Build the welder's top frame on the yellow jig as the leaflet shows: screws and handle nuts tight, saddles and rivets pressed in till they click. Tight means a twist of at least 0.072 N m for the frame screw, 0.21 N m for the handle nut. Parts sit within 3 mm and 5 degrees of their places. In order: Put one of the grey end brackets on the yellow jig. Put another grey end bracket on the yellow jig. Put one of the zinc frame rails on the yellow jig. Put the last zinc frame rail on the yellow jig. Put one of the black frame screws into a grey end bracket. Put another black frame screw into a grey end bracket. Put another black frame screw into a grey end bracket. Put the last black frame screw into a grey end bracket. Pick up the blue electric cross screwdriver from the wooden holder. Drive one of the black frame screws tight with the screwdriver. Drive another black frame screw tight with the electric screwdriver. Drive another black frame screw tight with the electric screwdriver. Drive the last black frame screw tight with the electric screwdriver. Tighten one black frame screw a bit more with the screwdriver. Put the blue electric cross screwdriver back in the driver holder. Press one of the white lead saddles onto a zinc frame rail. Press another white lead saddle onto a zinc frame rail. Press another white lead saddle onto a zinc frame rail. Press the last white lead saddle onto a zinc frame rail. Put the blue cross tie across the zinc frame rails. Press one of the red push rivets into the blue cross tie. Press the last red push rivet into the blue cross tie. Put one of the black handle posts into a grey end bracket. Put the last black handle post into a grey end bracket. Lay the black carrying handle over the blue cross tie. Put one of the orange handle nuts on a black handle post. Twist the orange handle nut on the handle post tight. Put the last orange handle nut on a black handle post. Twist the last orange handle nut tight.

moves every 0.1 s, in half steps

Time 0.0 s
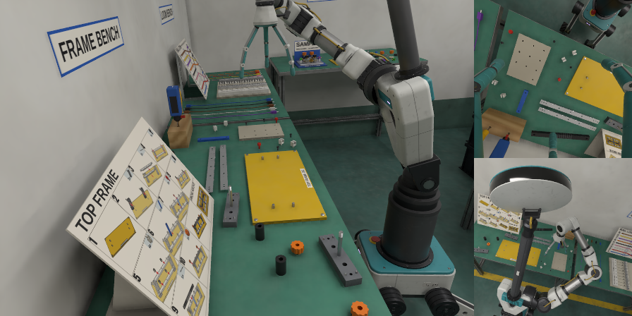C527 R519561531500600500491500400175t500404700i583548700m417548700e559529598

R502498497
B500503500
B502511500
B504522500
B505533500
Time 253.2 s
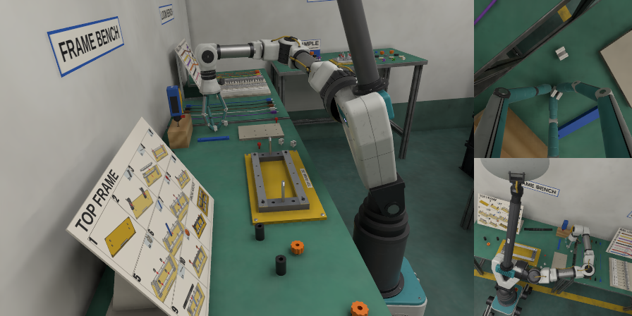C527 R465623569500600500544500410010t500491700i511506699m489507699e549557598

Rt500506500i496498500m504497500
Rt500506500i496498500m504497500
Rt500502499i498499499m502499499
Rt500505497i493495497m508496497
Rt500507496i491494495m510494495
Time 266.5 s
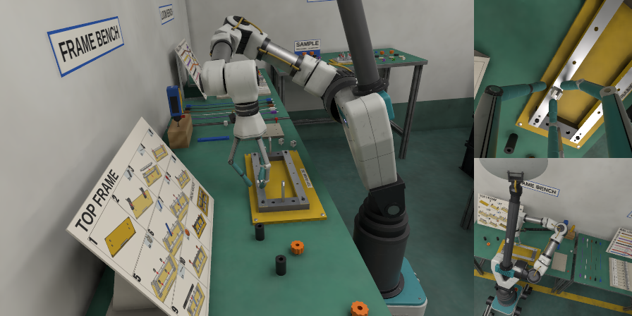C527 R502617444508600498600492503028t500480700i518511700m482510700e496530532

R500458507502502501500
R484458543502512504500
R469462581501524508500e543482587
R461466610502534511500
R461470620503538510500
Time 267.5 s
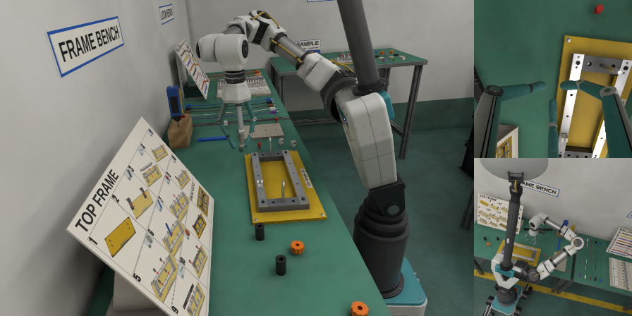C527 R492606484500600499591500459028t500480700i518511700m482510700e518529568

R481500619503546500500
R481500619503546500500
R480500621503546500500e575540573
R480498621503546500500
R480496621502546501500
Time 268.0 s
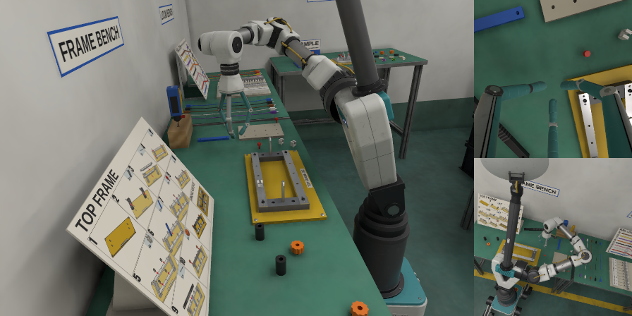C527 R488607511500600499571499430028t500480700i518511700m482510700e535538586

R480496621502544501500
R480496621502544501500e565544546
R481500619503546500500
R481500619503546500500
R481500619503546500500
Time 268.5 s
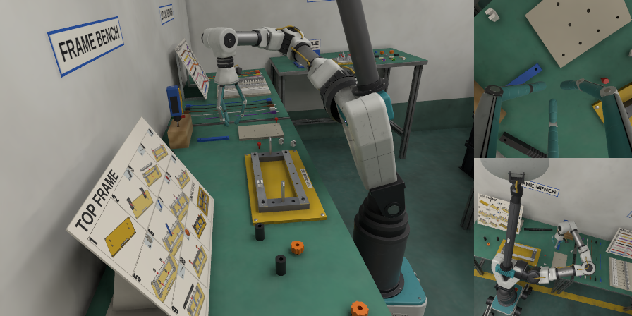C527 R483607539500600499542499409028t500480700i518511700m482510700e550548596

R480500621502546501500
R480500621502546501500
R481502619502544501500
R481512619503542500500
R482526615503538500500
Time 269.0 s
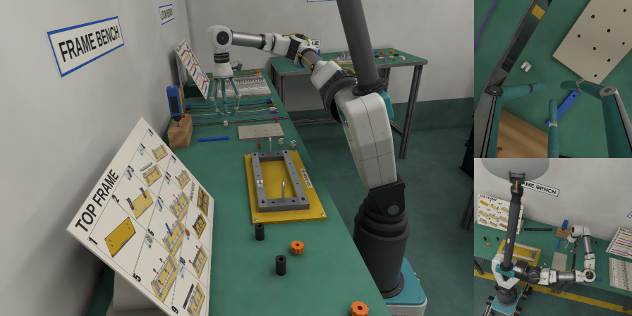C527 R479608566500600499509499400028t500480700i518511700m482510700e558556600

R486538596503530500500
R491542572502522501500
R495536541
R500526517
R502514501
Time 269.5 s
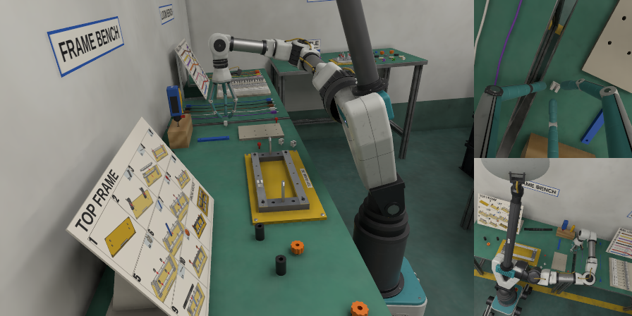C527 R477616581500600499493499400028t500480700i518511700m482510700e562561602

hold
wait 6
R501496498
hold
hold
R502506497
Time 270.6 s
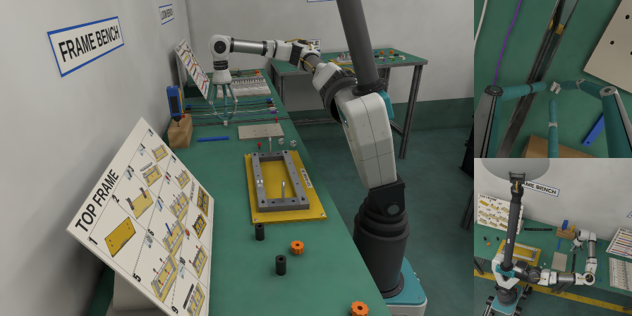C527 R477618581499600500493500400028t500480700i518511700m482510700e562562602

R502516497500502500500
R502520497
R501518498
R501514498
R501512498
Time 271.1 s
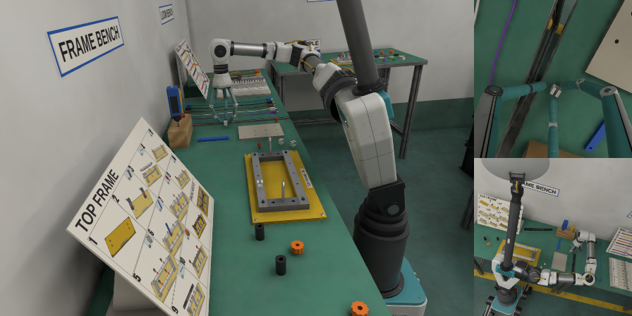C527 R477622581500600500492500400028t500480700i518511700m482510700e562563602

hold
hold
hold
R503498500
R504500501
hold
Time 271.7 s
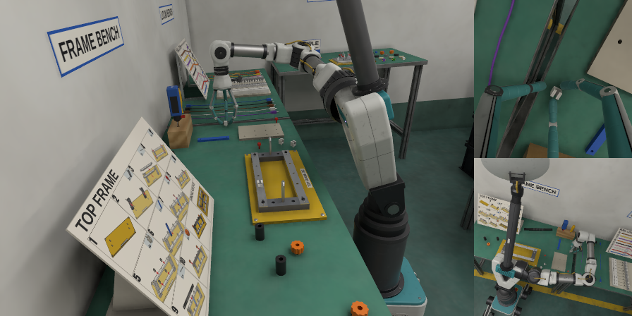C527 R477623581500600500492500400028t500480700i518511700m482510700e563563602

R503498500
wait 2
Rt500505500i495497500m505497500
hold
Rt500505500i495497500m505497500
Rt500505500i495497500m505497500
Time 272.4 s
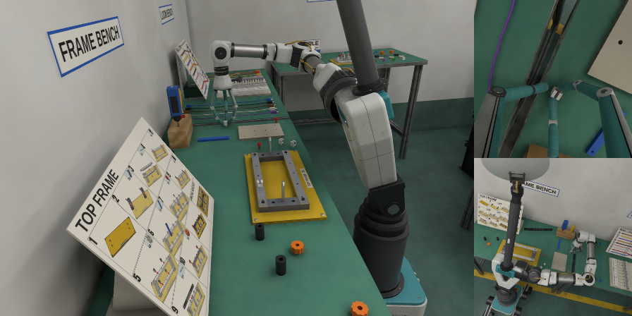C527 R477623582500600500492500400017t500485700i513508700m487507700e563563602

Rt500505500i495497500m505497500
Rt500505500i495497500m505497500
Rt500505500i495497500m505497500
Rt500505500i499500499m501500499
Rt500502500
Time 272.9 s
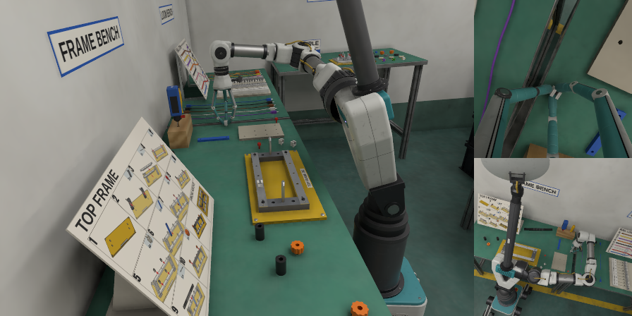C527 R477623582500600500492500400007t500492700i510505701m490505701e563563602

Rt500504498i491496497m508496497
Rt500506497i487492495m513493495
Rm512493496
Ri488494496m512495496
Ri488495496
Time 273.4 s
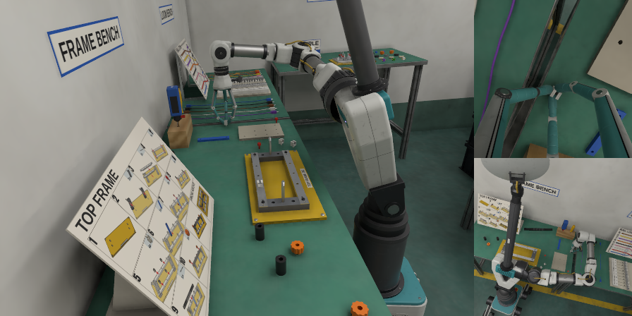C527 R477623582500600500492500400005t500493699i509504700m491504700e563563602

hold
hold
R501490498
R502482497
R502476497
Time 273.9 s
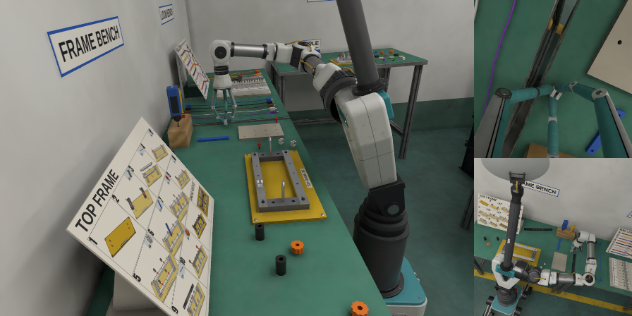C527 R477622582500600500492500400004t500493699i508504700m491504700e563563602

R502472494500498500500
R505460486500490500500
R511448474500482500500
R517444456500472500500e493480495
R518452437500468500500
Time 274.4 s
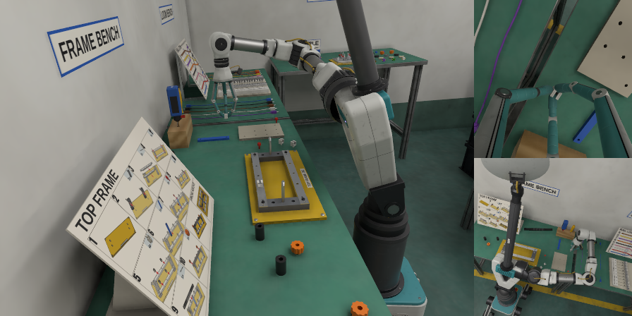C527 R479614578499600500502500400004t500493699i508504700m491504700e562561602

R519466418501462498500
R520482406501460498500
R520490399500458500500
R520490396498456499500e475478490
R518492395498456499500
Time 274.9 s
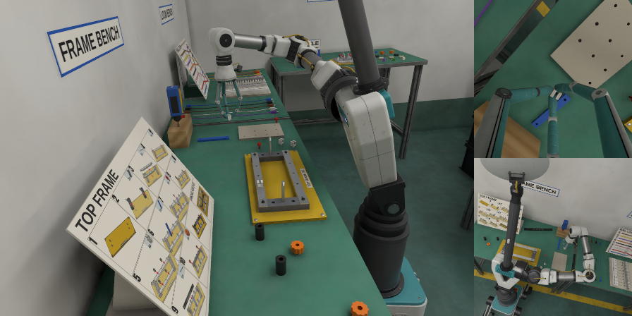C527 R482609558500600500532500405004t500493699i508504700m491504700e557556600

R518492395498456499500
R521492395500458500500
R523492396499458502500e462474481
R523492396498458499500
R521492395498456499500
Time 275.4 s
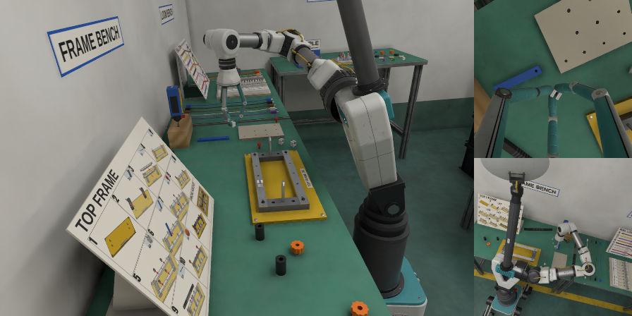C527 R486608535500600500562501421004t500493699i508504700m491504700e548549596

R521490395498456499500
R521490395497456500500i488496496e449466464
R521492395498458499500
R521492395500458500500
R521492395500458500500
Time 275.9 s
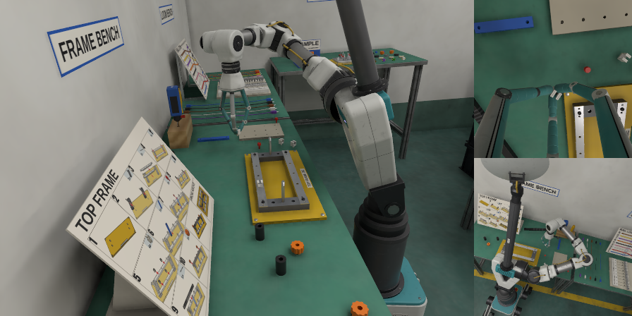C527 R489606512500600501584500446004t500493699i508505700m491504700e534540586

R521492397497456500500
R526496401497458498500e447476450
R532500407498460496500
R537504411498460496500
R541504414498462496500
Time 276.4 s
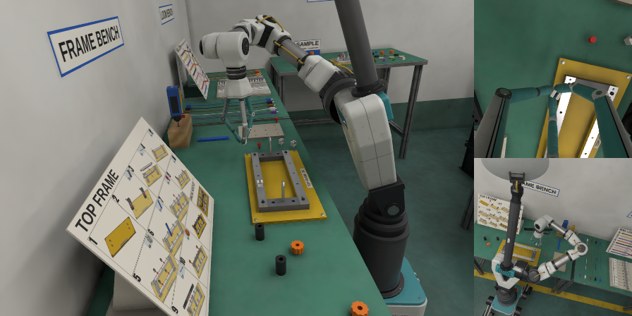C527 R495606491502600500597498476004t500493699i508505700m491504700e521533573

R543506415499462494500
R539506417499464494500
R530516433499470494500e459496451
R522526455498480496500
R513530478
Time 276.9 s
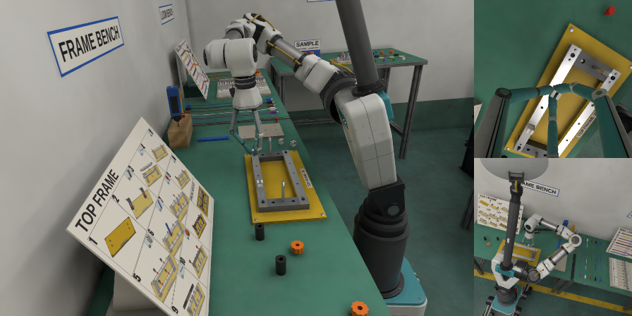C527 R502609475505600501600495501004t500493699i508505700m491504700e510530561

R506530492
R501526498
R501520498
hold
R501504498
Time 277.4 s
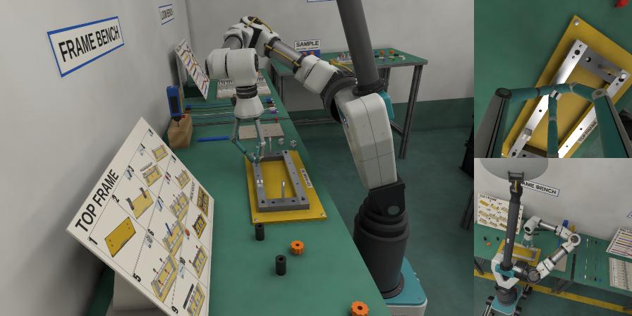C527 R502615474506600500600494502004t500493699i508505700m491504700e508533560

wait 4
R501498498
hold
hold
R500500500
R500502500
R501504498
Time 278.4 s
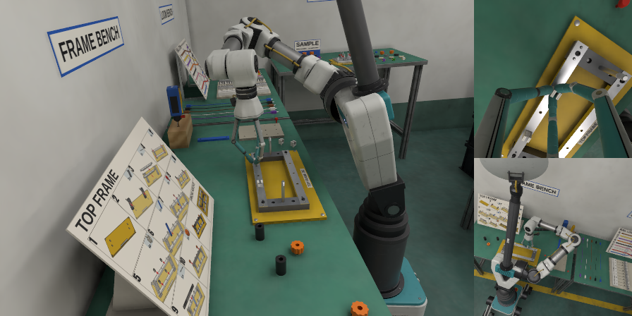C527 R502616474506600500600494502004t500493699i508505700m491504700e508533560

R501504498
hold
hold
Ri490494496m511495496
hold
